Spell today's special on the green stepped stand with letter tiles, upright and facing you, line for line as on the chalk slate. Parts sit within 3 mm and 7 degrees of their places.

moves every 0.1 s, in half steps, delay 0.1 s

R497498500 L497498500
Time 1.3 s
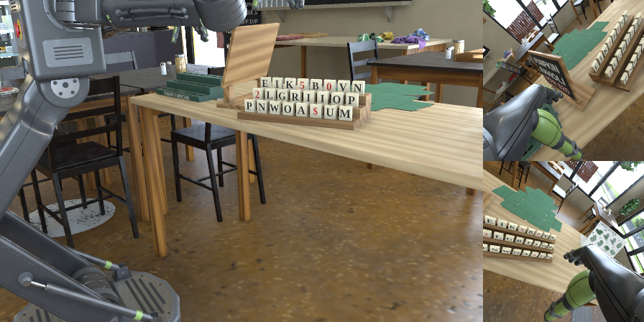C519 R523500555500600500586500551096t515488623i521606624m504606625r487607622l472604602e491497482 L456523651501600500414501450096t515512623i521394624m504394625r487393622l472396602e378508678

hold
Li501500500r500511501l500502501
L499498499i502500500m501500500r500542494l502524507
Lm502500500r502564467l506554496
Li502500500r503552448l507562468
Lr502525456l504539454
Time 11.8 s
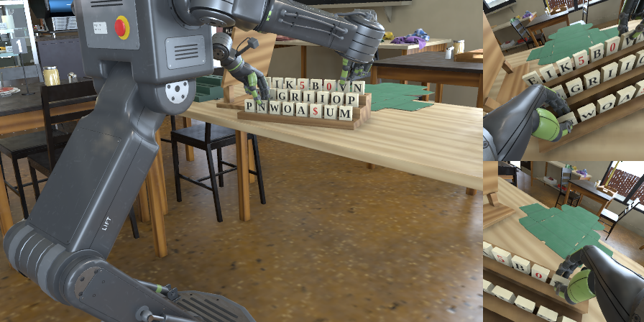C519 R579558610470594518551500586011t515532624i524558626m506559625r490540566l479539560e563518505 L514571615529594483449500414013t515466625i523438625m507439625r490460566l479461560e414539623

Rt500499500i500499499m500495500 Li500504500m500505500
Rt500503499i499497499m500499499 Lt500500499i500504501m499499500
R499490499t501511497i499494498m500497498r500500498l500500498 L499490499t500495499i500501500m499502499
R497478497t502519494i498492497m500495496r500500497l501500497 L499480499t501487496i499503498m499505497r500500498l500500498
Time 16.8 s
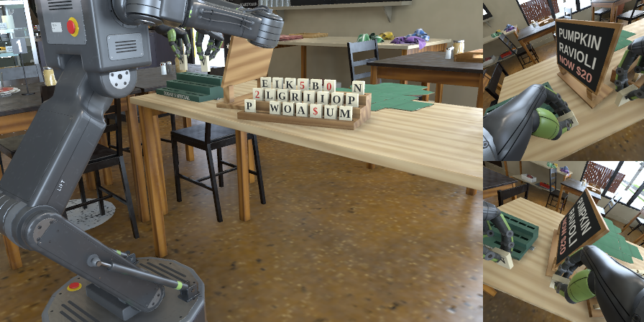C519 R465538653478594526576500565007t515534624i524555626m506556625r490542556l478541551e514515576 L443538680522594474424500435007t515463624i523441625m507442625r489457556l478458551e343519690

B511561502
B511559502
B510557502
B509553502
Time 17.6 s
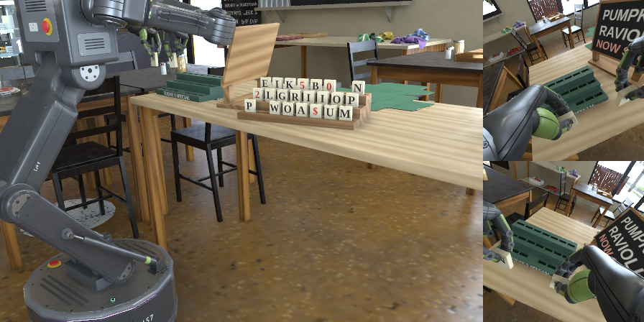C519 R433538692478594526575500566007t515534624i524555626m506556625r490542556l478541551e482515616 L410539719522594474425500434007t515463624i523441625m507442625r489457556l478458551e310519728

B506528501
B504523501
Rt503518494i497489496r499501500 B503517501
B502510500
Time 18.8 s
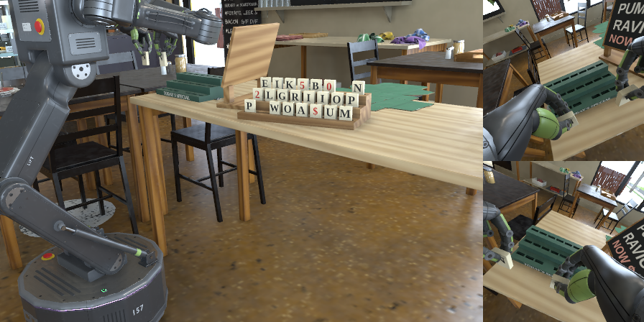C519 R423538705477594525575500566007t515534624i524555626m506556625r490543556l478541551e472515628 L400539731522594474425500434007t515463624i523441625m507442625r489457556l478458551e299519740

hold
R509498522 L508498514
R518498552501500501500 L519500535503500500500
R526500577501502504500 L528504550
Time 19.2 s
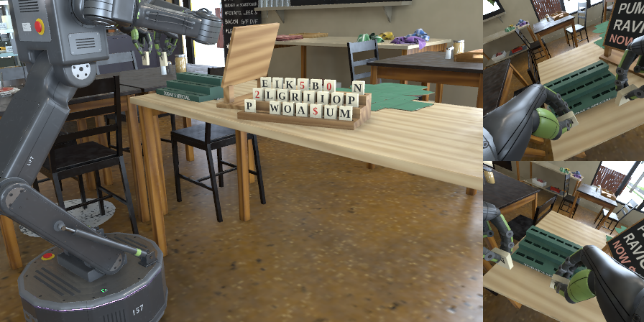C519 R423538707477594526575500566007t515534624i524555626m506556625r490543556l478541551e472514629 L400538733522594474425500434007t515463624i523441625m507442625r489457556l478458551e300519741

R532502590501502504500 L532508561503500500500
R534504595504502504500 L532514561
R532508593 L531524556504500499500
R532514593506502503500 L528536550
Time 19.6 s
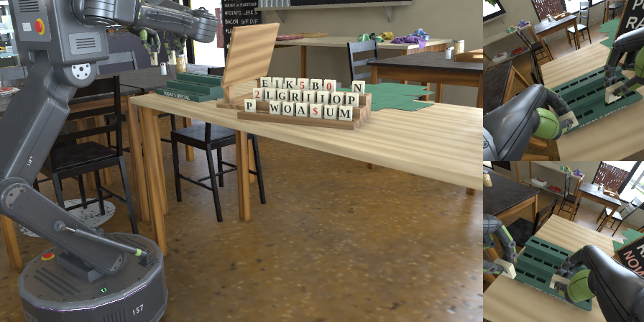C519 R430539726475593526576502566007t515534624i524555626m506556625r490543556l478541551e468513636 L407541746522594475425500434007t515463624i523441625m507442625r489457556l478458551e305520741

R532522590504502504500 L521546543504500499500
R526538574503502503500 L515554527
R519550553504502502500 L508558512503500500500
R510558526e480534511 L504558502
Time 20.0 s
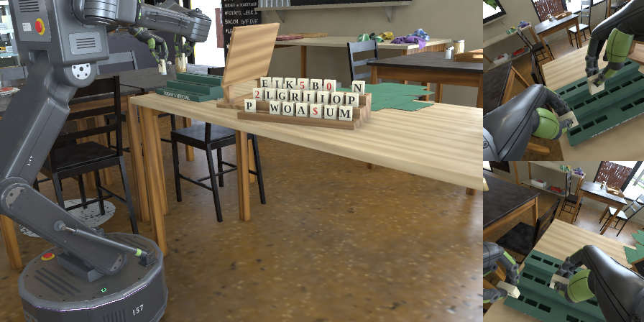C519 R436545746472592528576503565007t515534624i524555626m506556625r490543556l478541551e462514646 L412551756522595477425502434007t515463624i523441625m507442625r489457556l478458551e309524740

R504558504e486538500 L500556497
R500548497 L499546496
R500534497 L500532497
R500518497 L500518497
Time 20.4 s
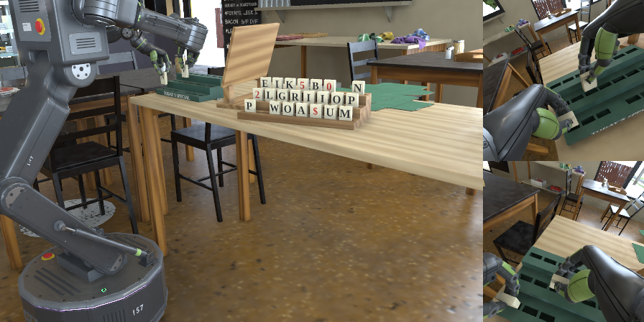C519 R437557749472592529576502564007t515534624i524555626m506556625r490543556l478541551e459520646 L412563756522595478425503434007t515463624i523441625m507442625r489457556l478458551e308529738

R500504497
Lt502483494m499511495
hold
hold
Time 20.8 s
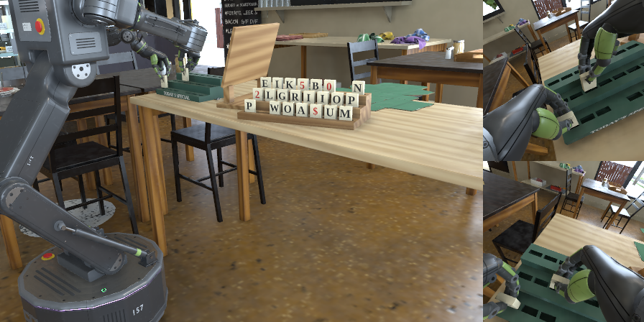C519 R437560749472592529576502564007t515534624i524555626m506556625r490543556l478541551e458522646 L412566756522595478425503434007t515463624i523441625m507442625r489457556l478458551e308530738

hold
L501496499
hold
hold
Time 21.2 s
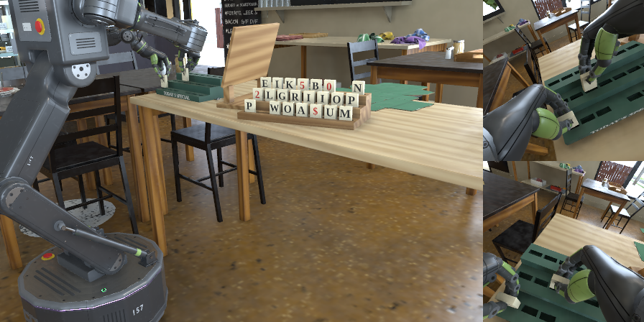C519 R437560749472592529576502564007t515534624i524555626m506556625r490543556l478541551e458522646 L412566757522595478425503434007t515463624i523441625m507442625r489457556l478458551e308530738

hold
R499498496 L500500497
R499500493 L497502497501502499500
R500502492 L497506497
R500502494 L500508500
R501504499 L503508500
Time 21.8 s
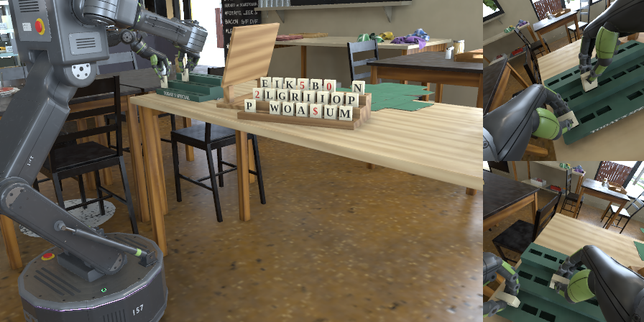C519 R437560749472592529576502564007t515534624i524555626m506556625r490543556l478541551e459522645 L412567757523595479424504435007t515463624i523441625m507442625r489457556l478458551e308530737

R503506500 L503508500
R503508500 L501508499
R501508499t501518494m500492496 L499508496
R500508497 L499506496
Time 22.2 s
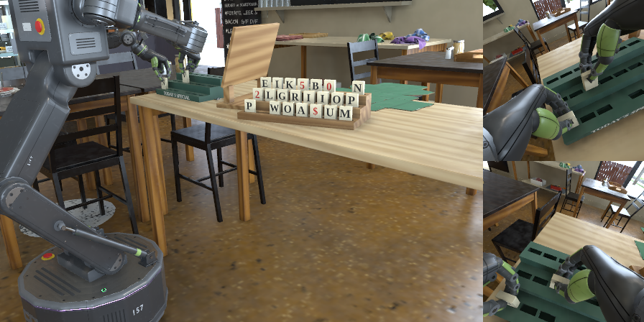C519 R438562749472592529576502564007t515534624i524555626m506556625r490543556l478541551e458523645 L412569757523595479424503435007t515463624i523441625m507442625r489457556l478458551e308531737

R499508496
R499506496 L500498497
Lt500483494i499509496
hold
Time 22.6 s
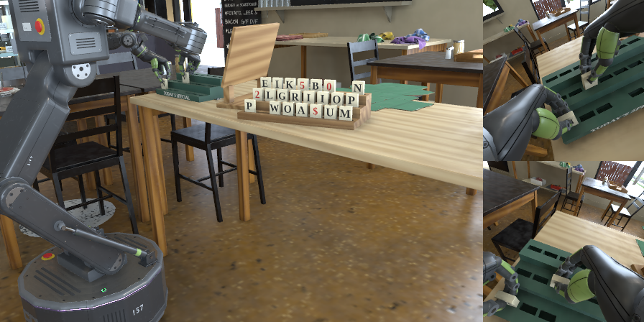C519 R438564749472592529576502564007t515534624i524555626m507556625r490543556l478541551e458524645 L412570757523595479424504435007t515463624i523441625m507442625r489457556l478458551e308532737

hold
R500500497t501510497i499494498m499496498 L500500497t500491497i499505498m499506497
Rt500501500i500499500m500499500 Lt500499500i499500500m500501500
R500494497t500498500i500502500m500502500 L500494497t500502500i500498500m500498500
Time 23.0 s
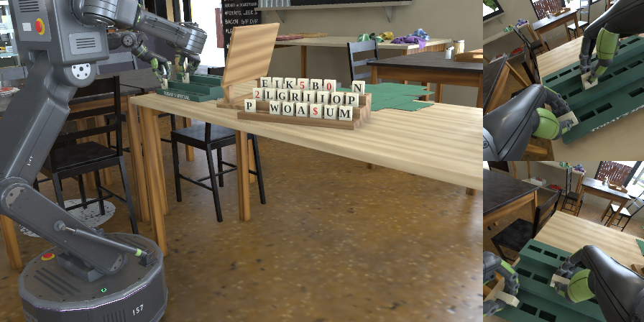C519 R438565749472592529576502564007t515533624i524555626m507556625r490543556l478541551e458524645 L412570757523595479424504435007t515464625i524442625m507442625r489457556l478458551e308532737

R500484497t500496500i500504500m500504500 L500484497t500503500i500495501m500496500
R500472497t500492500i500513500m500510500r500499502l500499501 L500472497t500509499i500490500m500490499r500501502l500501501
R499460493t500490500i500514499m500512500l500499503 L500460497t500511499i500489500m500489499r500502504l500501504e501480510
R501448475500496500500t500495500i500510499m500509500r500498506 L502448493500494500500t500508500i500494500m500493500r501503505l500501503
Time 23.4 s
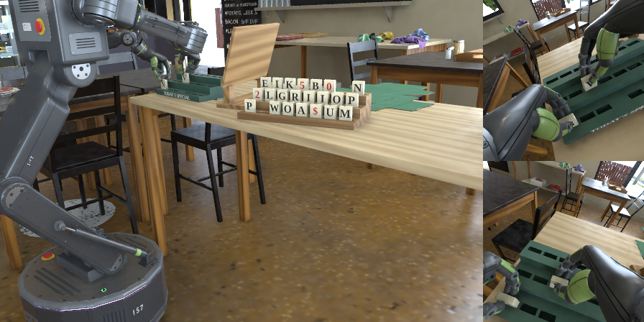C519 R438563749472592529576502564013t515530624i524558626m506559625r490543556l478541551e459522645 L412569757523595479424504435013t515467625i524438625m507439625r489457556l478458551e308531737

R503444451500490497500m500504500r500499504l501499506 L502442485499490499500r500501506l501501505
R505454427500486497500l501500504 L507442469497488500500r500500504
R504468411499486499500i500499500r500500502l500500503 L510448455499488501500m499500500r500500504l500500503
R505478405499488499500r500500502l500500502 L513458444499488501500l500500502
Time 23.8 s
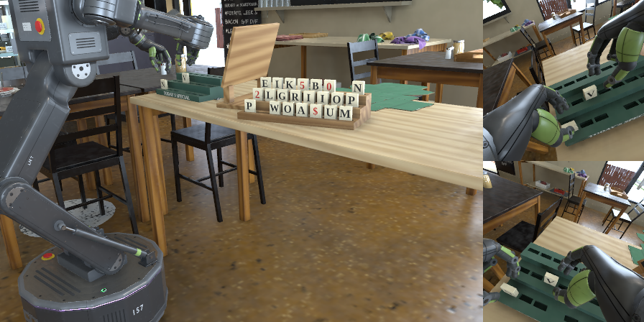C519 R438551739472592528572501569031t515524624i524570625m507570625r490541562l478540557e466518638 L413556754525595479428503430031t515476625i524430625m507430625r490459563l478460556e309527739

R503484404499486499500 L513466438499488499500r500500502
R502488405499486499500r500500502 L514474435499488499500r500500502l501500501
R502492405497486497500r500500502 L512480434499488501500r500500501l501500501
R502494405497486497500l501499501 L515484431499488501500
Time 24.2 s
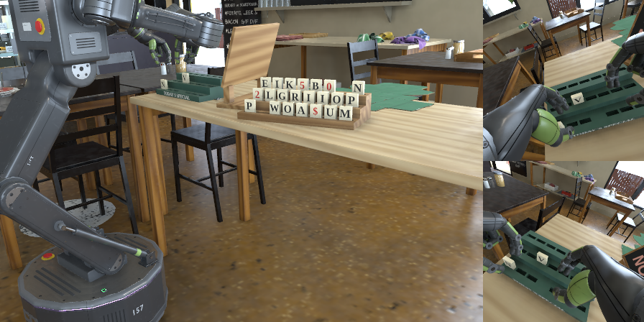C519 R439548721471592525566500575030t515524624i524569625m507570625r490541564l478540558e474517621 L415550743527594480434503425031t515476625i524430625m506430625r490459565l478460558e314528739

R503496404499486499500 L515488431497488500500l500501501
R505496405499486499500r500499501 L515492431497488500500e548508493
R503496407497486497500 L514494433499488501500
R500498418499488499500 L512494440500488500500
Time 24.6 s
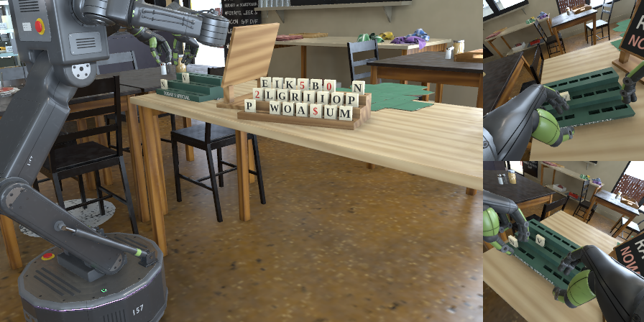C519 R440547698471593521557499582030t515524624i524569625m507570625r490541566l479539560e479514601 L419547726528594481443501418031t515476625i524430625m506430625r490460566l479461559e324530738

R501500434497490500500 L509496451499492499500
R500498462 L504498472499496499500
hold
R497498503500500500500
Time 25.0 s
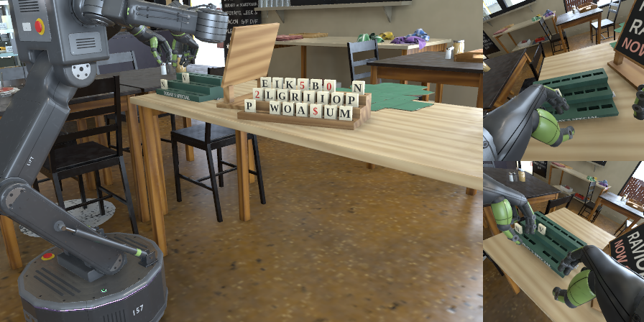C519 R441547684471594518552500586030t515524624i524569625m507570625r490540566l479539560e479511586 L422546716530594482448501415031t515476625i524430625m506430625r490460566l478461559e332532736

hold
hold
hold
L496498498
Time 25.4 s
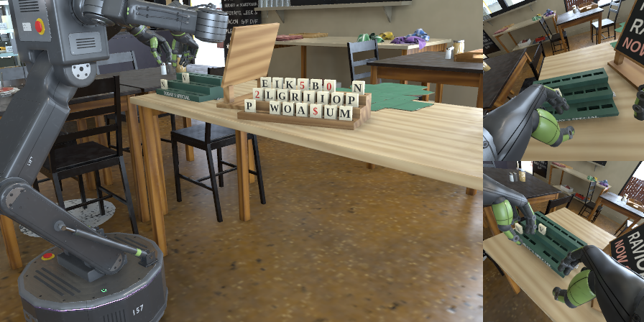C519 R441547684470594518552500586030t515524624i524569625m507570625r490540566l479539560e479511586 L422546716530594482448501414031t515476625i524430625m506430625r490460566l478461559e332532736

hold
hold
L497500500
hold
hold
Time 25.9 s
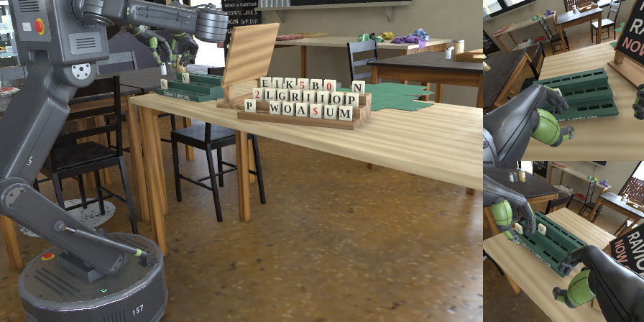C519 R441547684470594518552500586030t515524624i524569625m507570625r490540566l479539560e479511586 L421547716530594482448501414031t515476625i524430625m506430625r490460566l478461559e332532736

B500498500
B498494500
B496488500
L499496496501500501500 B495481500
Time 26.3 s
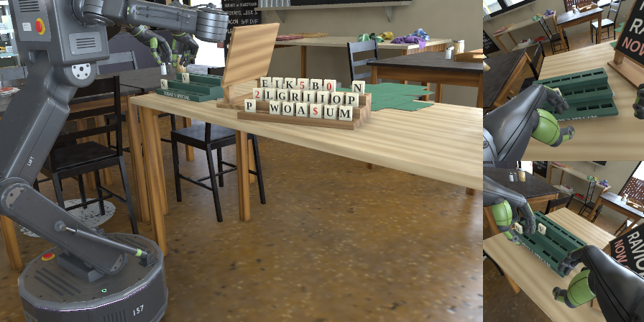C519 R441547683470594518552500586030t515524624i524569625m507570625r490540566l479539560e479511585 L422547716530594482448500414031t515476625i524430625m506430625r490460566l478461559e332532735

B494475501
B492469501
B490463501
B488458500
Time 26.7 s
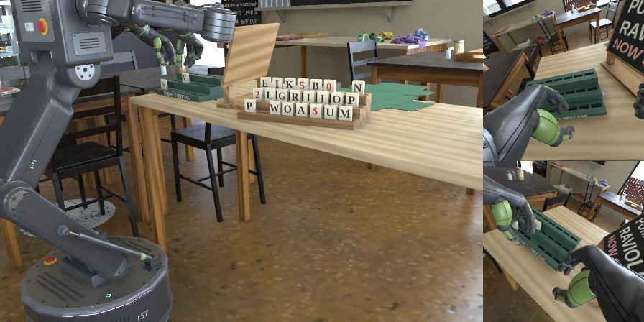C519 R447547675470594518551500586030t515524624i524569625m507570625r490540566l479539560e486511577 L428547707530594483448500414031t515476625i524430625m506430625r490460566l478461559e339532726

L502498496 B487454500
B486450501
B485446501
B484442501
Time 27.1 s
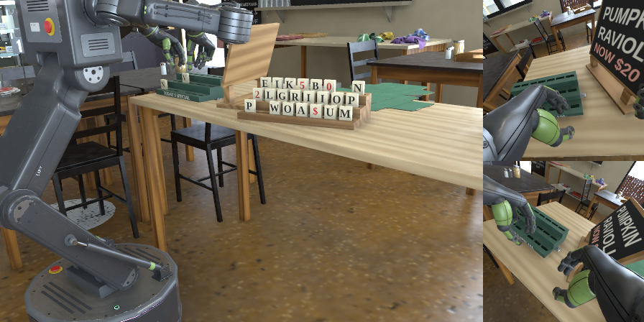C519 R459547658470594518551500586030t515524624i524569625m507570625r490540566l479539560e498511560 L439547690530594483449500414031t515476625i524430625m506430625r490460566l478461559e350532709

B483439501
B483438501
B483437501
B483435501
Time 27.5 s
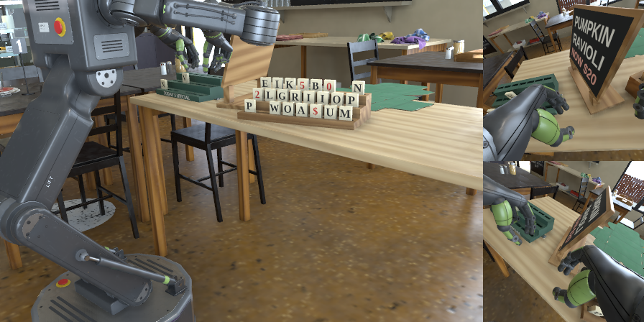C519 R475547635470594518551500586030t515524624i524569625m507570625r490540566l479539560e513511538 L455547667530594483449500414031t515476625i524430625m506430625r490460566l478461559e366532686

B482435501
B482436501
B483438501
B484440501
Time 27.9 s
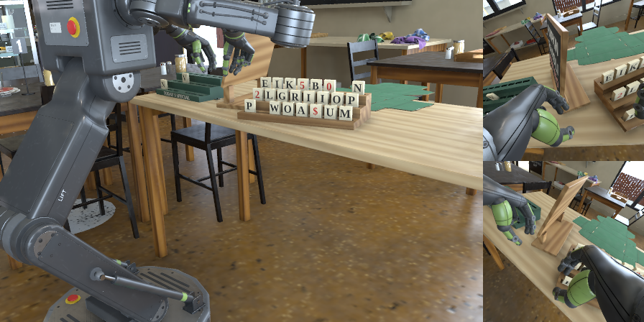C519 R492547611470594518551500586030t515524624i524569625m507570625r490540566l479539560e530511514 L472547643530594483449500414031t515476625i524430625m506430625r490460566l478461559e382532662

B484442501
B485445501
B486449501
B487453501
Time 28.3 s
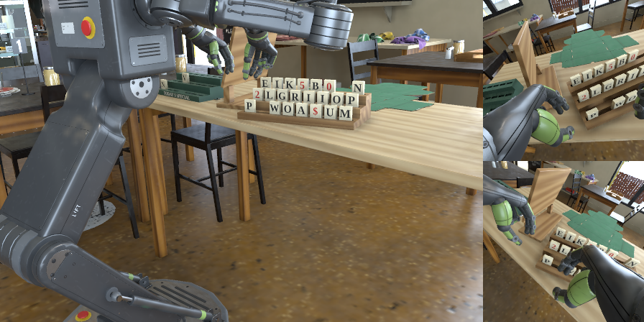C519 R507547590470594518551500586030t515524624i524569625m507570625r490540566l479539560e546511493 L487547622530594483449501414031t515476625i524430625m506430625r490460566l478461559e397532640

B488457501
B490463501
B491469500
B493474500
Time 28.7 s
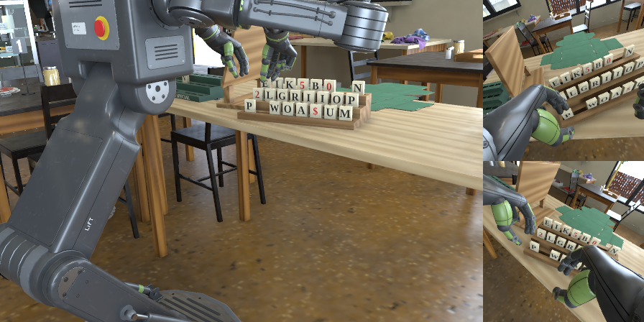C519 R518547574470594518550500586030t515524624i524569625m507570625r490540566l479539560e558511477 L499547606530594483450501414031t515476625i524430625m506430625r490460566l478461559e408532624

B495480500
B497487500
B498493500
hold
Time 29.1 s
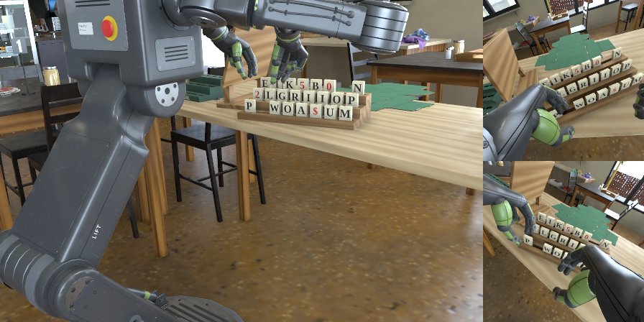C519 R524547566470594518550500586030t515524624i524569625m507570625r490540566l479539560e563511470 L504547598530594483450501414031t515476625i524430625m506430625r490460566l478461559e414532617

hold
hold
hold
hold
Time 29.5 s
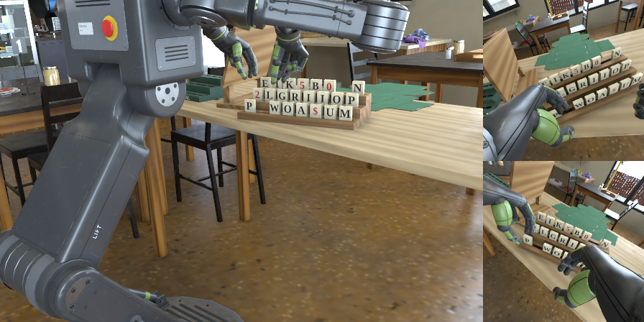C519 R524547566470594518550500586030t515524624i524569625m507570625r490540566l479539560e564511469 L504547598530594483450500414031t515476625i524430625m506430625r490460566l478461559e414532616

R519498512 L513498502
R540498528 L530498505
R559498543 L544500509
R573498549 L551502510
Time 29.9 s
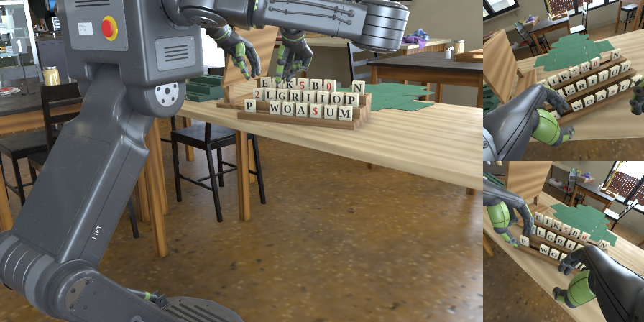C519 R528547569470594518550500586030t515524624i524569625m507570625r490540566l479539560e564511470 L507547598530594483450500414031t515476625i524430625m506430625r490460566l478461559e417532616

R577498551 L555502509
R577498551 L555504509
R577498551 L552508509
R576500552 L552512509501502499500
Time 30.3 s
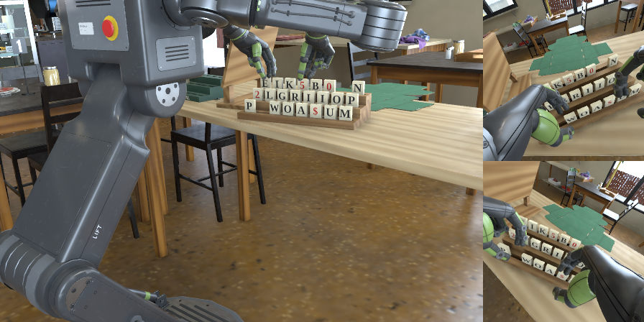C519 R546547581470594517550500587030t515524624i524569625m507570625r490540566l479539560e564511476 L520548601529594483450500414031t515476625i524430625m506430625r490460566l478461559e426531613

R576504552 L549518509
R576506552 L544524509
R568512546501502501500 L532532505
R554518537 L518536502e509506492
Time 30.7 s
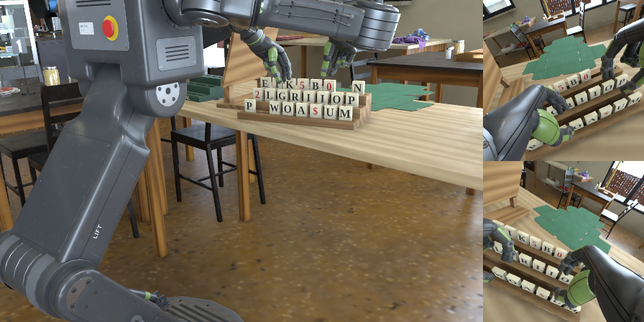C519 R563548592470594517550500587030t515524624i524569625m507570625r490540566l479539560e564511486 L531552603529594483449500414031t515476625i524430625m506430625r490460566l478461559e434531610

R530520521 L506530500
R508518506 L499522501
R499510499
R496502498
